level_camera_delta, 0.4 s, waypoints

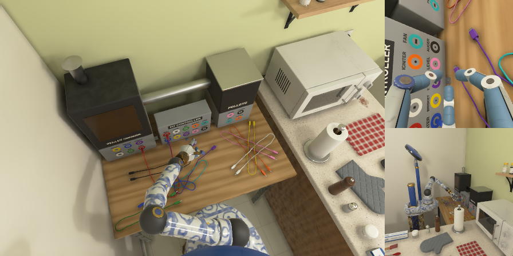R -10 1213 572, 33 64 69, -28 77 -58, 24, tips 0 -20 146, 17 10 146, -17 10 147. Base. Camera 1335, -1 87 49, 100 1 0

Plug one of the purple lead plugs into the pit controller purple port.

R569565499500545499501t500501500i500500500m501499500
